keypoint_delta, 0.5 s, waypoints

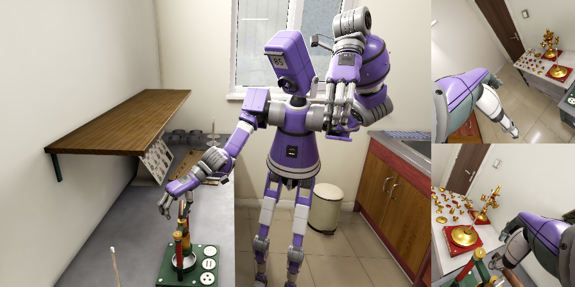R -134 517 663, -30 94 -19, -79 -35 -50, 45, tips 20 4 124, 22 62 123, 6 65 121, -10 43 56. L 273 162 589, 0 100 0, 39 0 92, 96, tips 15 12 123, 21 -106 124, 4 -106 125, -13 -107 122. Base. Camera 783, 0 38 93, 100 0 0

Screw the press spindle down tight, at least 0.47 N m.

R513498504507505505483491491t494506500i501523503m501520504r500497510 L495501498501500500501501500 B500500500
